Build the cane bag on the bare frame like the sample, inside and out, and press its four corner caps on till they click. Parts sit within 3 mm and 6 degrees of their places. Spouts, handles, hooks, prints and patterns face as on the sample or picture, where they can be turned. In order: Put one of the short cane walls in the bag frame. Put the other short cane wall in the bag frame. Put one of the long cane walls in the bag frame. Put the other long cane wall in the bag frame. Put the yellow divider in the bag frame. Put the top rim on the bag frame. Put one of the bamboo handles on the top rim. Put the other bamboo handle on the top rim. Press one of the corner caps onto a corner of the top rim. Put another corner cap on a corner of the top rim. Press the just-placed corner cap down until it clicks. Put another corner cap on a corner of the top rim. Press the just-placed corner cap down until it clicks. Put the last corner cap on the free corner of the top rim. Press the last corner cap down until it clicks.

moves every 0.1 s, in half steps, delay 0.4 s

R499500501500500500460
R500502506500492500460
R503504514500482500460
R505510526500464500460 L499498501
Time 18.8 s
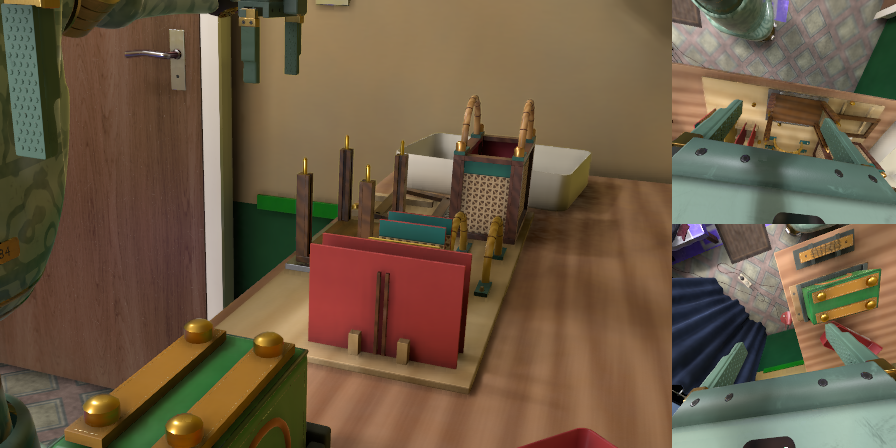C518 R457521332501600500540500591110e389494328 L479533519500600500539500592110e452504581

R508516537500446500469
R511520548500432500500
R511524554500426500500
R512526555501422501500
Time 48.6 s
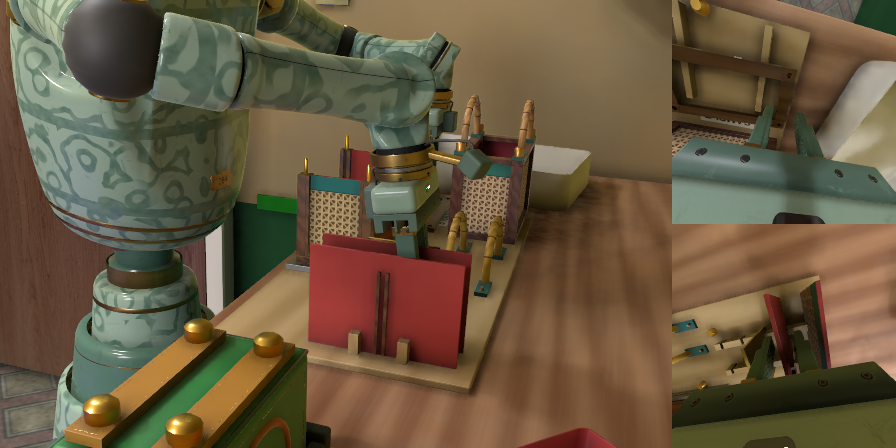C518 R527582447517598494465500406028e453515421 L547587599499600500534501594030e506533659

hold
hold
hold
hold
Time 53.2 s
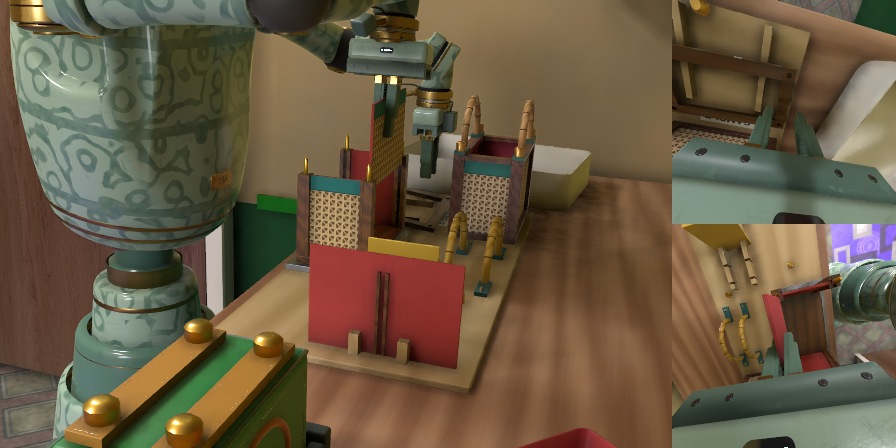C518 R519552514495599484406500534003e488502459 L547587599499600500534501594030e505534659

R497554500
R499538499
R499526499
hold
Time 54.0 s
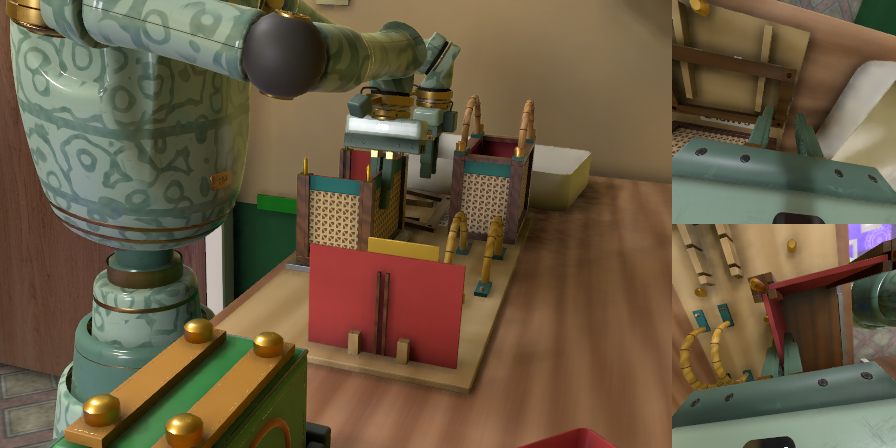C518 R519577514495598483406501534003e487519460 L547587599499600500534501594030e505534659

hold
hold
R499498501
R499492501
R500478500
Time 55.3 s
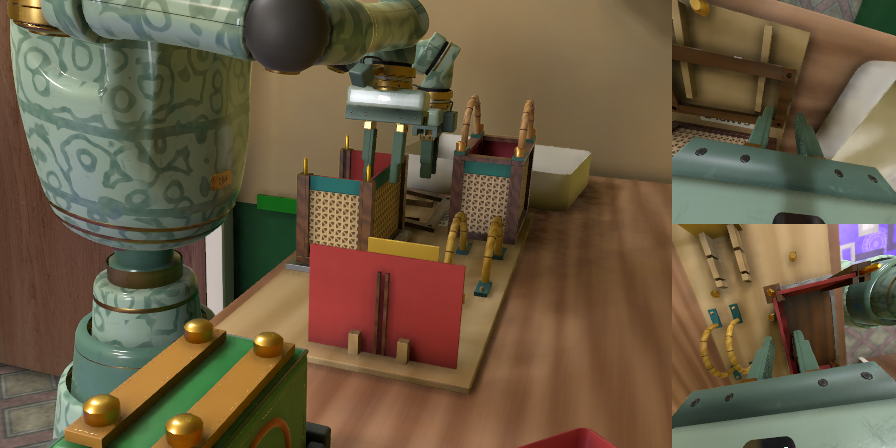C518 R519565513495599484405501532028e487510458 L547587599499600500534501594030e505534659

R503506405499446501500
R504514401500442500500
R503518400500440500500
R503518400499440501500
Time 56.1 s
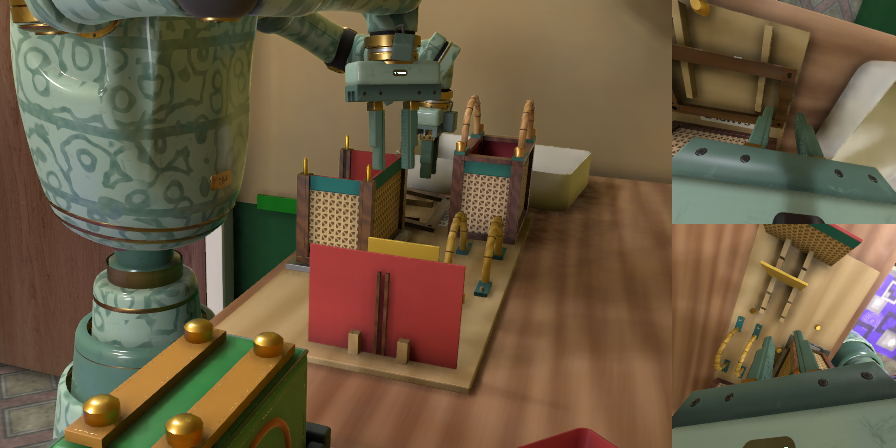C518 R521555480507598484406501466028e471498433 L547587599499600500534501594030e505534659

R503516414500446500500
R501512426499454499500
R501508443499466499500
R501506463499476499500
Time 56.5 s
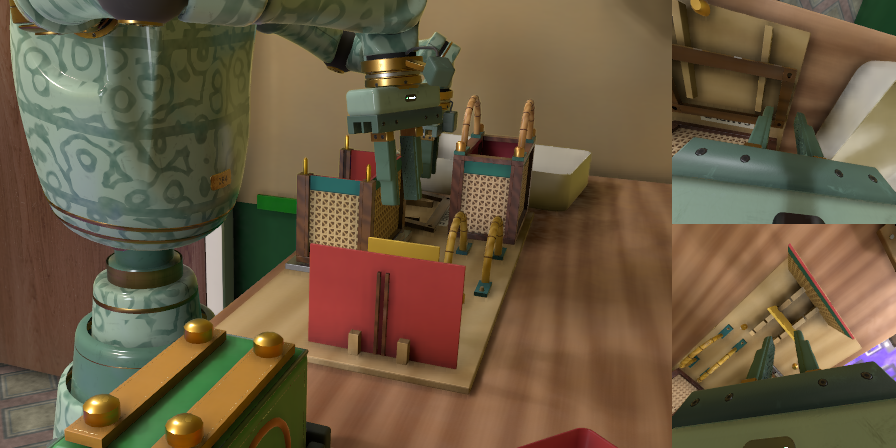C518 R522560458514598488431500427028e456499422 L547587599499600500534501594030e505534659

R500504480500486500500
R500502492
hold
hold
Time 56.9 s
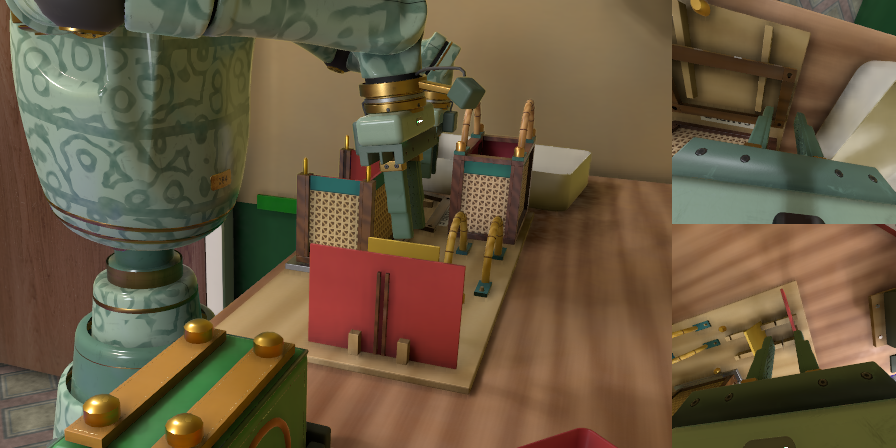C518 R523563441517598493460500408028e447500417 L547587599499600500534501594030e505534659

R500510500
R500524497500498500500
R500540494
R501550496
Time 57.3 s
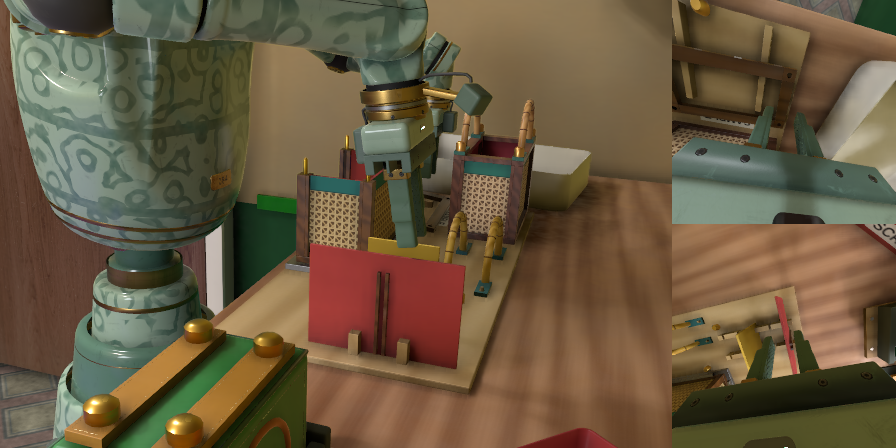C518 R523563438518598494466500406028e446501417 L547587599499600500534501594030e505534659

R500558497
R499558499
R499546501
R499530501
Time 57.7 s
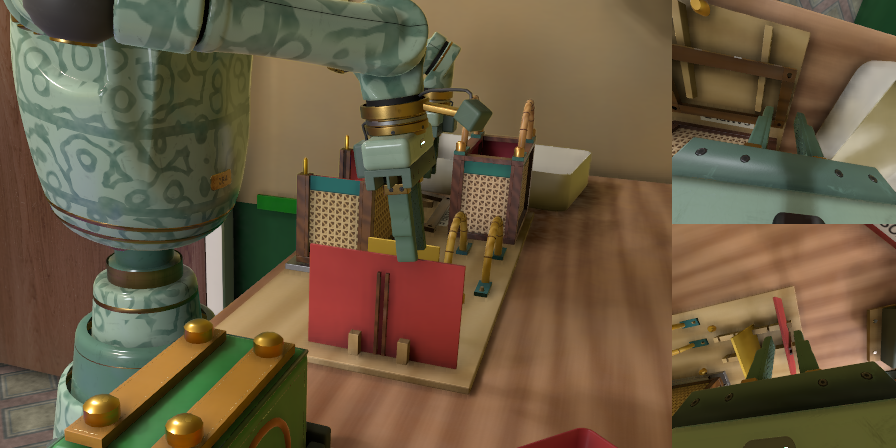C518 R523568437517598494467500406028e446503417 L547587599499600500534501594030e505534659

R499512501
hold
hold
R500500500500500500472
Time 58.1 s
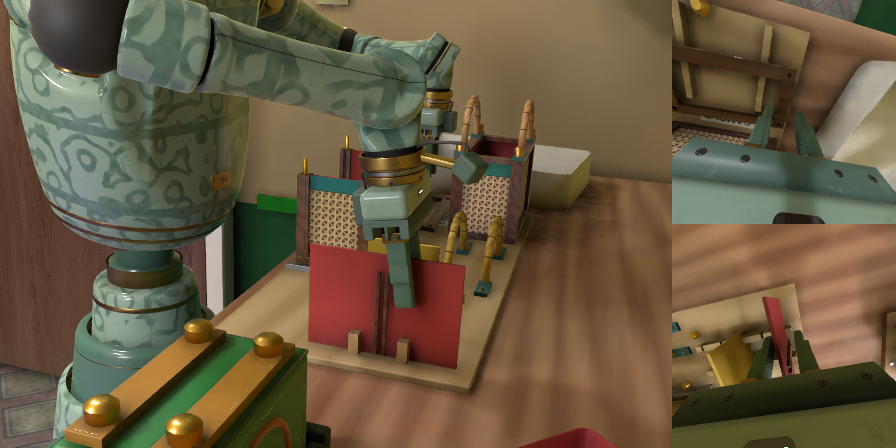C518 R524581437517598494466500406028e447509417 L547587599499600500534501594030e505534659

hold
hold
hold
hold
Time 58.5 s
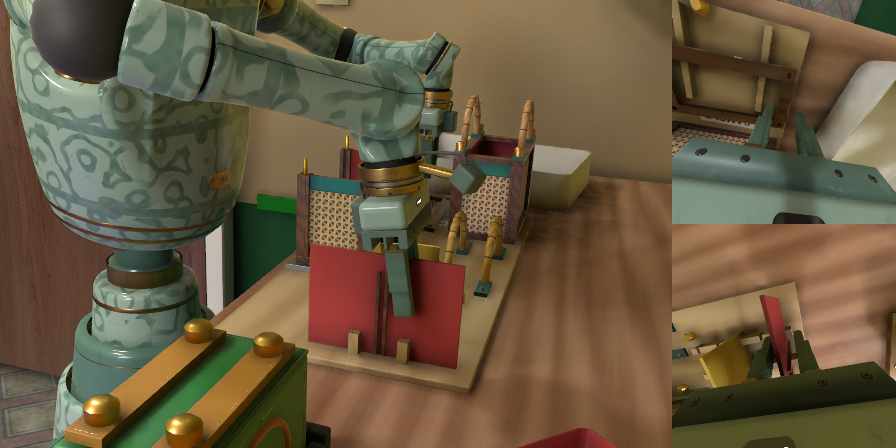C518 R523582437518598494466500406028e447510417 L547587599499600500534500594030e505534659

hold
R499486499
R499472499
R497454500499498501500
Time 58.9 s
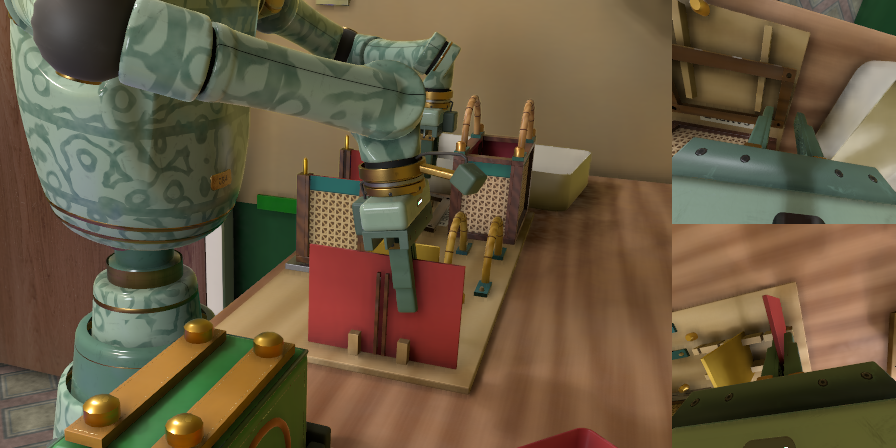C518 R524583438518598494466501406003e448510418 L547587599499600500534501594030e505534659

R499438504499496501500
R496420515499490501500
R494410531500484500500
R491410548500478500500
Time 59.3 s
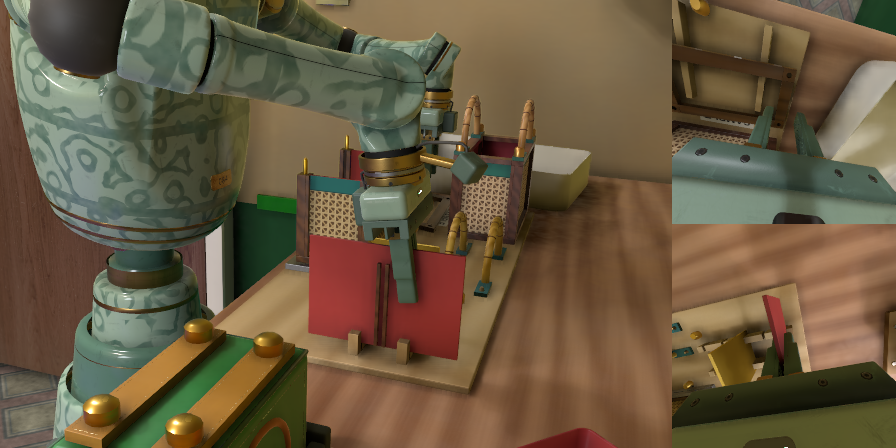C518 R524579438518598494466501406003e447509417 L547587599499600500534501594030e505534659

R488418565500472500500
R483434580501466501500
R482444590501460501500
R480452594500456500500
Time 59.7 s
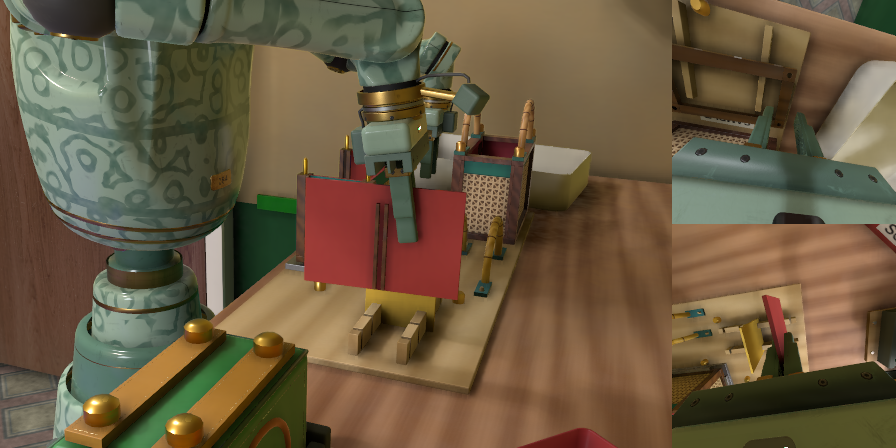C518 R523561442518598495475500403003e446501417 L547587599499600500534500594030e505534659

R480458597500456500500
R479462599501456501500
R479464602501454501500
R479470602501454501500
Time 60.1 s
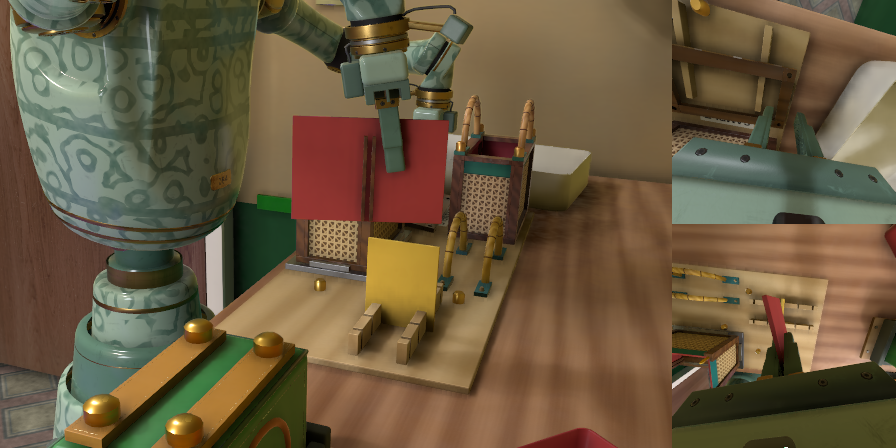C518 R519547460519598500502499400003e448494418 L547587599499600500534500594030e505534659

R479476604500454500500
R479482604501454499500
R477488603503452500500
R477494603501452501500
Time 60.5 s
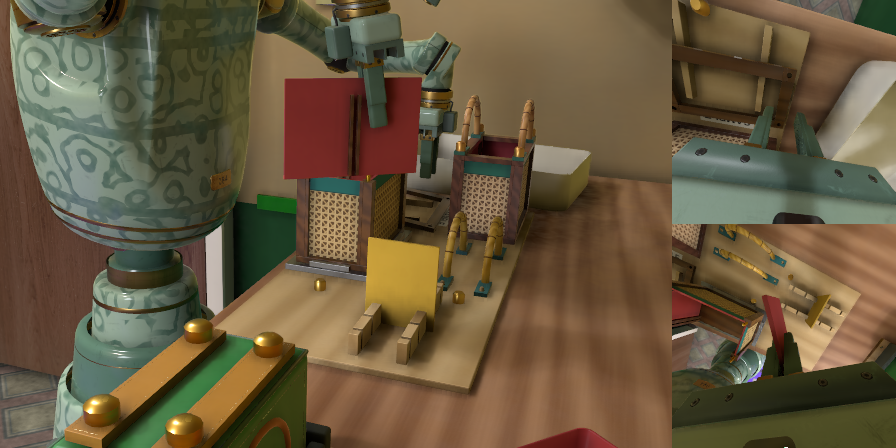C518 R514540482517598506535499407003e456488423 L547587599499600500534500594030e505534659

R477498603501454501500
R477500606503454500500
R477502600501456499500
R480502586501460499500
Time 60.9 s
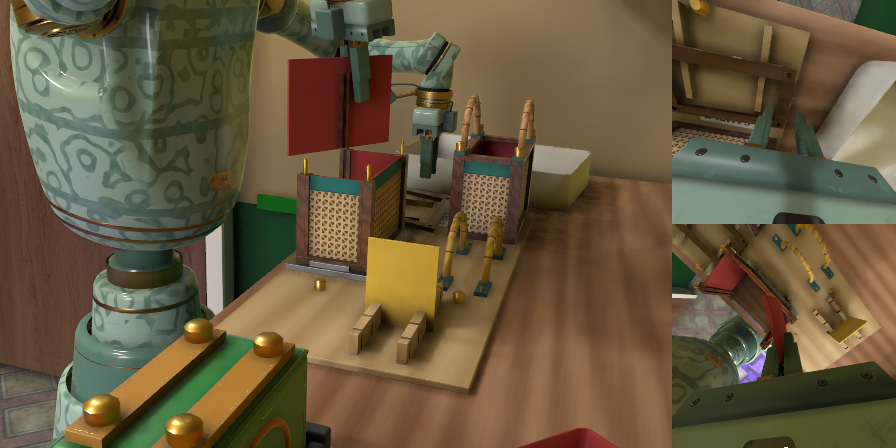C518 R509536504514598511566499425003e467485433 L547587599499600500534500594030e505534659

R483504572503466500500
R489510549501478501500
R494512528500486500500
R496506513
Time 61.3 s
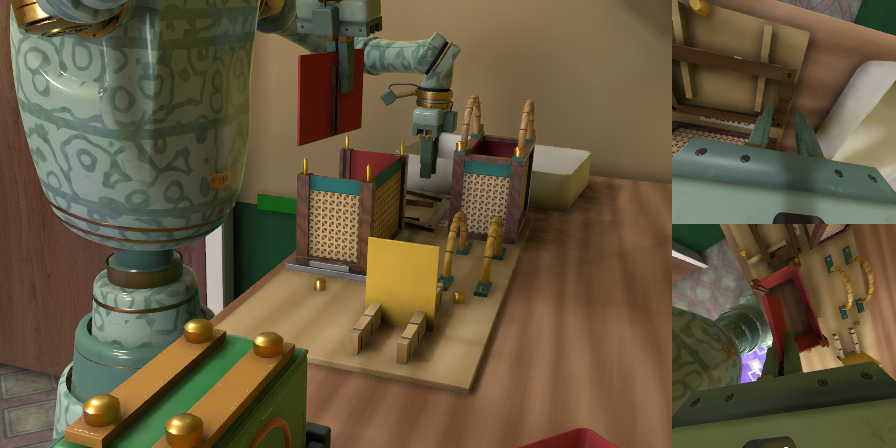C518 R504537527510598515588499452003e478484447 L547587599499600500534500594030e505534659

R499502504
hold
hold
hold
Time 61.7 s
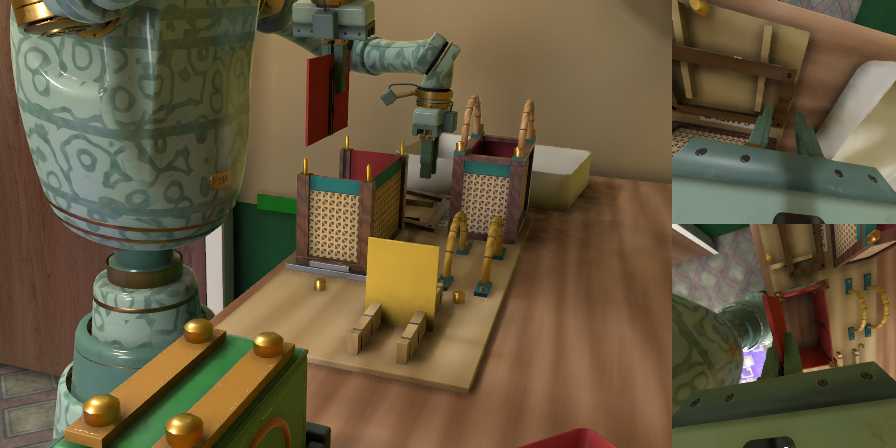C518 R502539536507598516594499466003e484484456 L547587599499600500534501594030e505534659

hold
hold
R499500499
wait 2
R499498499
hold
R499500499
R500508500
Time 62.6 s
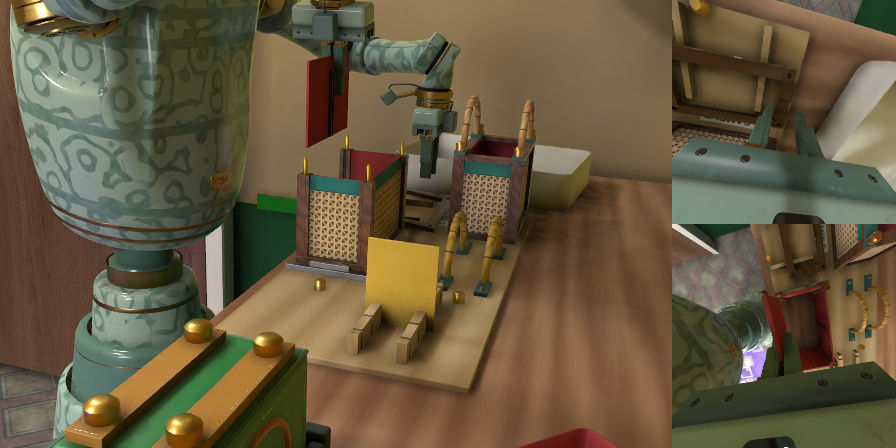C518 R502539536507598517594499466003e484485456 L547587599499600500534501594030e505534659

R500516500
R500522500
R500528500
R499528501
R499528501
R500528500
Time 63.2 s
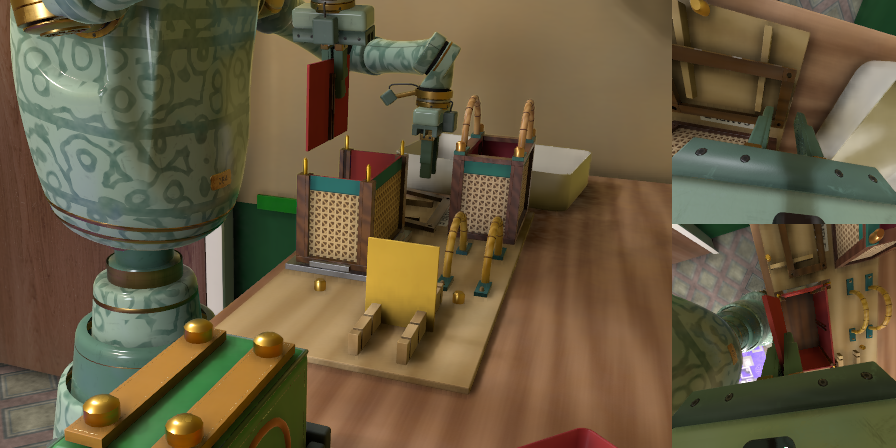C518 R502541536507598517594499466003e484486456 L547587599499600500534501594030e505534659

R500532500
R499548501
R499566501
R500580500
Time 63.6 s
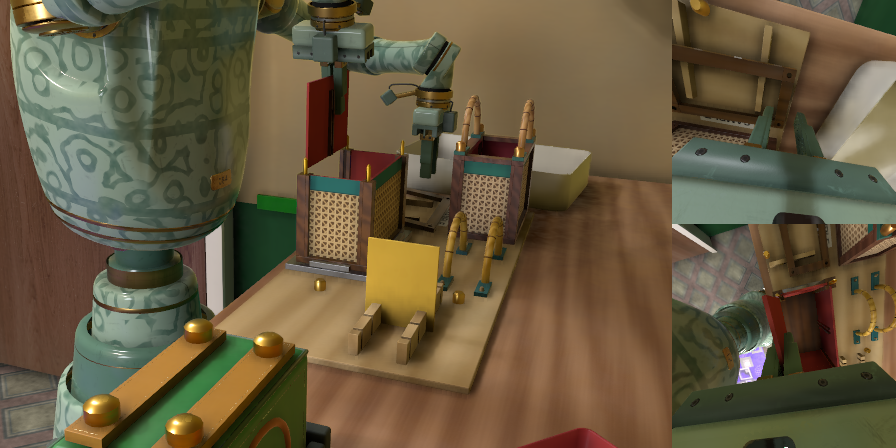C518 R503547536507598517594499466003e485489456 L547587599499600500534501594030e505534659

R500584500
R499574501
R499558501
R499538499
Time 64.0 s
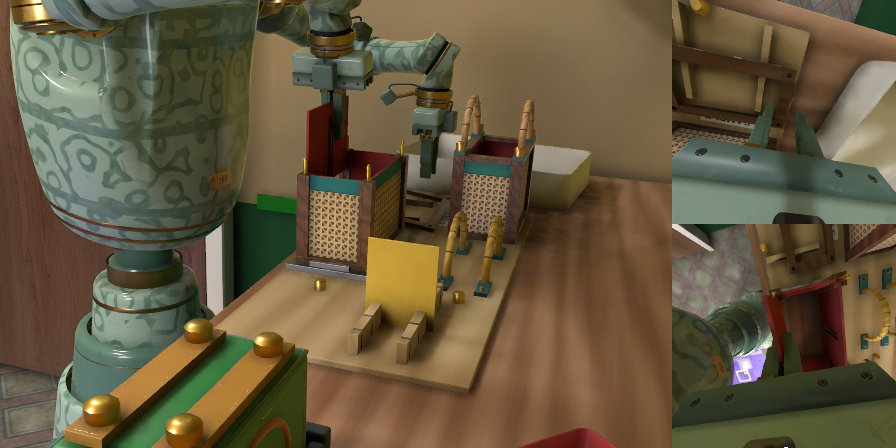C518 R503558536507598516594499466003e486496456 L547587599499600500534501594030e505534659

R499524499
R500512500
hold
hold
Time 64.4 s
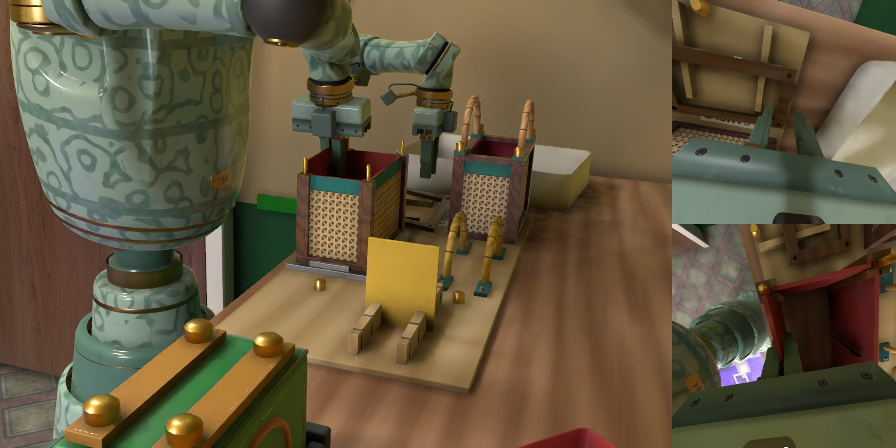C518 R503575536507598516594499466003e487506457 L547587599499600500534501594030e505534659

hold
R499498499500500500525
hold
hold
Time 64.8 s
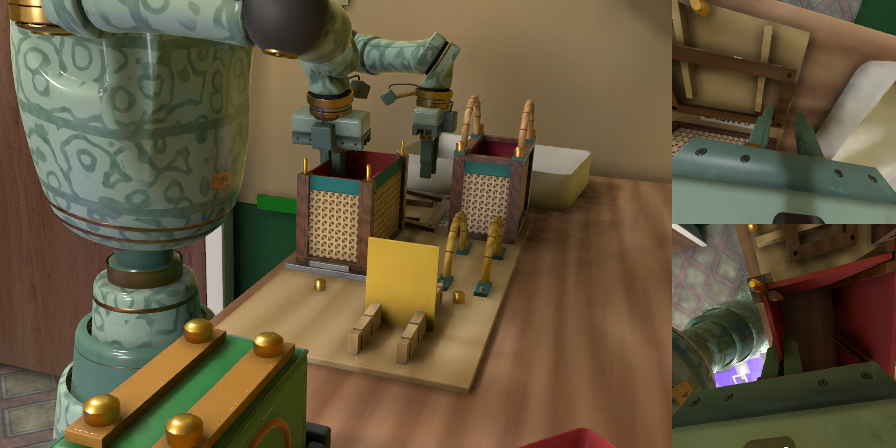C518 R503578536507598516594499466003e487508458 L547587599499600500534501594030e505534659

hold
R499492501
R500478500
R500458500
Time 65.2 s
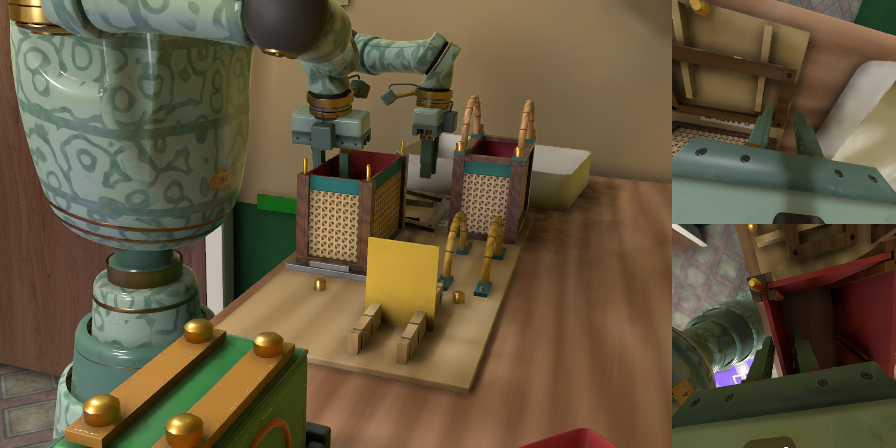C518 R503578536507598517594499466028e487508457 L547587599499600500534501594030e505534659

R500436497500498500500
R502420487500492500500
R505414473499484501500
R511422456497474500500
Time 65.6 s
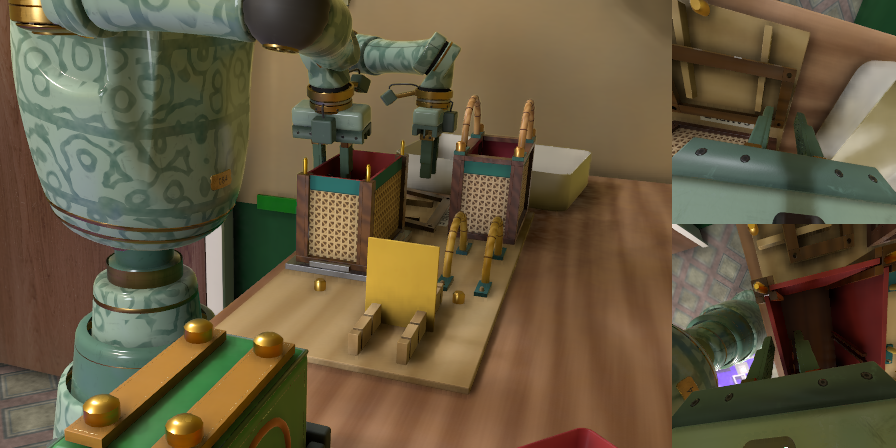C518 R503575536507598516594499466028e487506457 L547587599499600500534501594030e505534659

R515444438496464501500
R518468421494454503500
R520490408493446501500
R523502400493442498500
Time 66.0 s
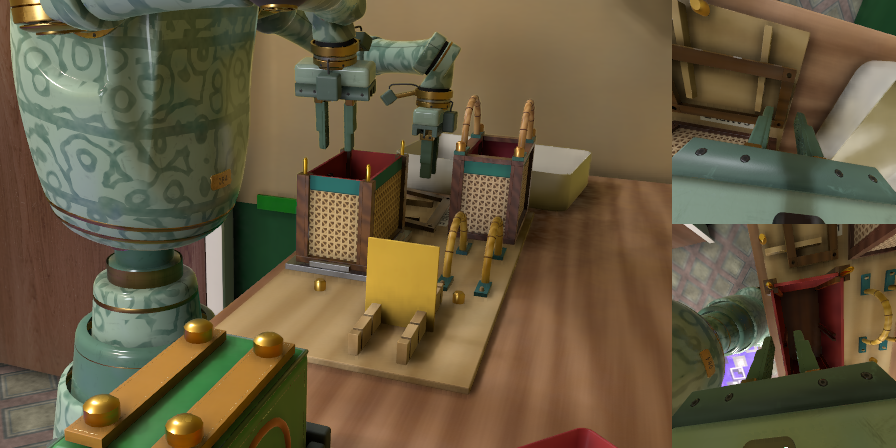C518 R504557532505598516597499474028e485496454 L547587599499600500534501594030e505534659

R524508396493440498500
R524510393493436498500
R526512394493438498500
R527512396493438496500
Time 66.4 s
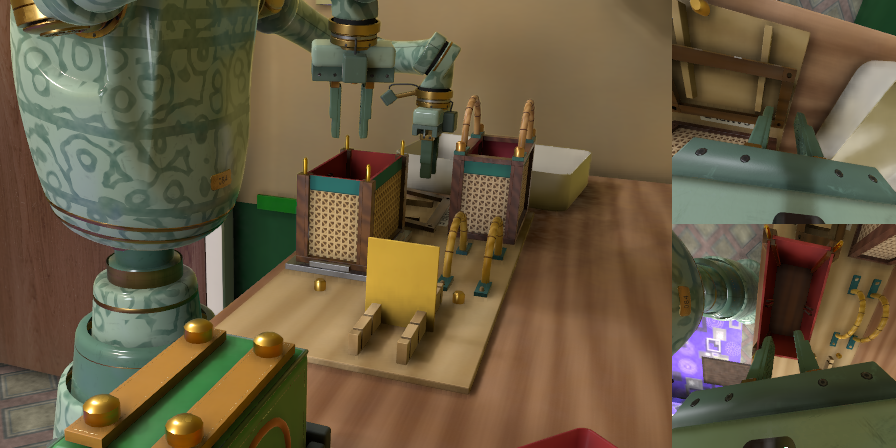C518 R508552514500599513599499510028e478488444 L547587599499600500534501594030e505534659

R528510394493436496500
R527512396493438496500
R526518397494440494500
R523526411496446493500
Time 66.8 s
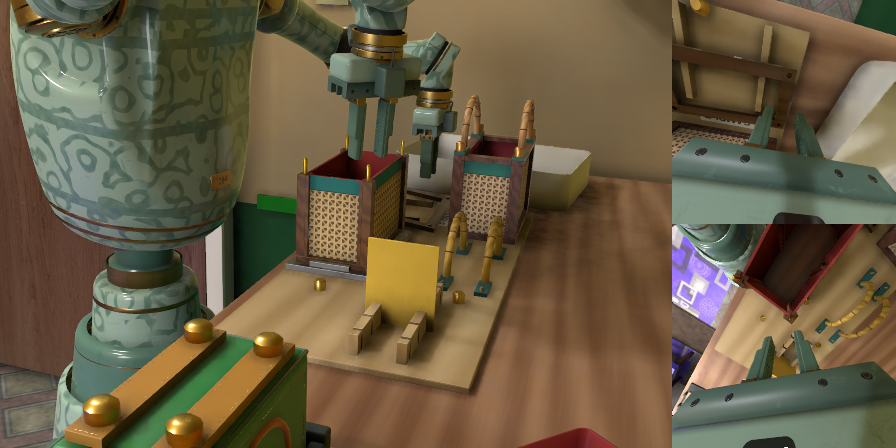C518 R514554491496600507584499554028e469486435 L547587599499600500534501594030e505534659

R518536430497458494500
R513538454496472496500
R507534476497484497500
R502524493
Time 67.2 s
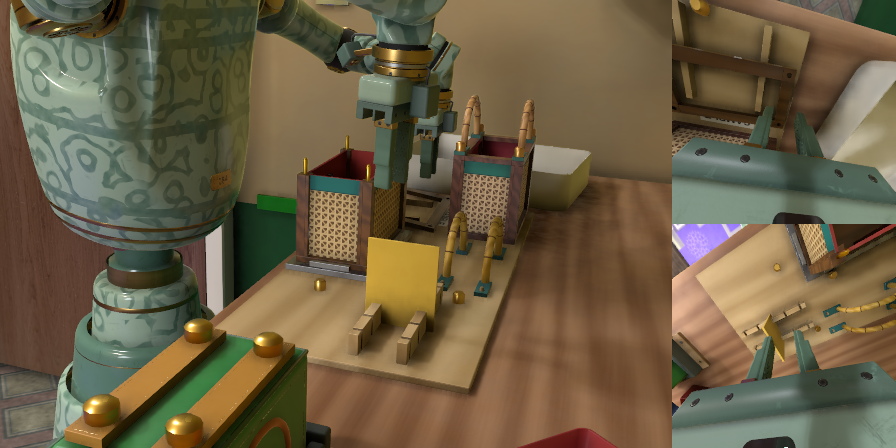C518 R520557468498600502551499586028e463485429 L547587599499600500534501594030e505534659

hold
R500502500
hold
hold
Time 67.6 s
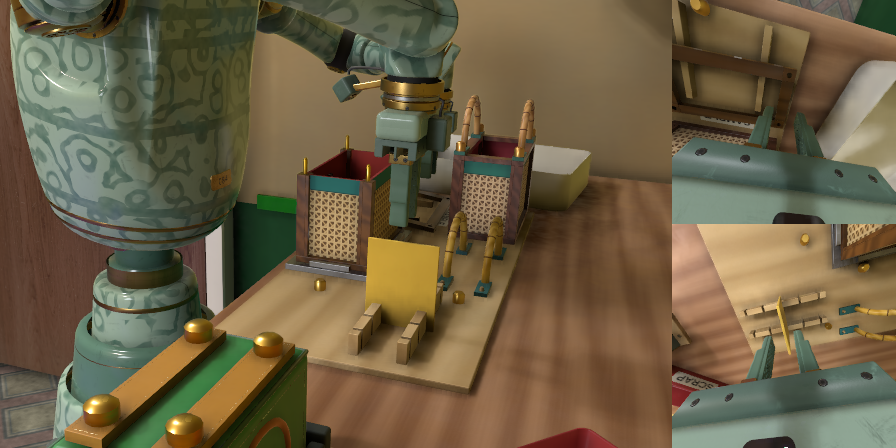C518 R523565459500600501534499594028e461489427 L547587599499600500534501594030e505534659

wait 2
R500508500
R500520500
R500536500
R500548503
R500552503
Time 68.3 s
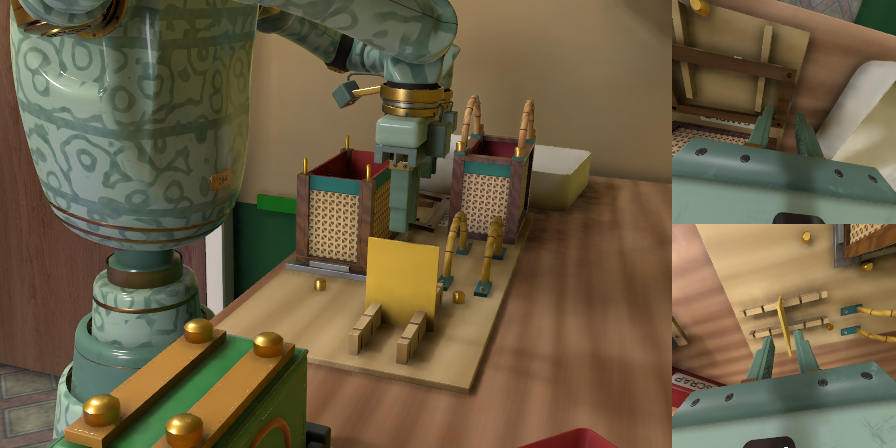C518 R523566459500600500534500594028e461490427 L547587599499600500534501594030e505534659

R499550501
R497538500
R499524499500500500500
R500512500
